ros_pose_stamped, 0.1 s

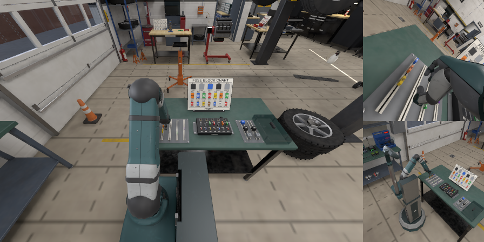R 61 -540 88, 0 0 -100, -2 -100 0, 21, tips 17 22 106, 17 72 107, 6 44 74. Base. Head -90 47. Camera -58 93 817, 0 -69 -73, -100 0 0
pose: {position: {x: 0.0614, y: -0.5402, z: 0.0883}, orientation: {x: -1.000, y: 0.012, z: 0.002, w: 0.000}}
gripper: {position: 0.0210}
thumb: {thumb_x: 0.0165, thumb_y: 0.0217, thumb_z: 0.1062}
index: {index_x: 0.0167, index_y: 0.0718, index_z: 0.1073}
middle: {middle_x: 0.0064, middle_y: 0.0436, middle_z: 0.0745}
base: {forward: 0.0000, left: 0.0000, turn_left: 0.000}
head: {pan: -1.570, tilt: 0.814}

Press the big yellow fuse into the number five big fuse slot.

pose: {position: {x: 0.0605, y: -0.5402, z: 0.0883}, orientation: {x: -1.000, y: 0.011, z: 0.001, w: 0.000}}
gripper: {position: 0.0214}
thumb: {thumb_x: 0.0164, thumb_y: 0.0216, thumb_z: 0.1061}
index: {index_x: 0.0171, index_y: 0.0722, index_z: 0.1078}
middle: {middle_x: 0.0057, middle_y: 0.0436, middle_z: 0.0743}
base: {forward: 0.0269, left: 0.0000, turn_left: 0.000}
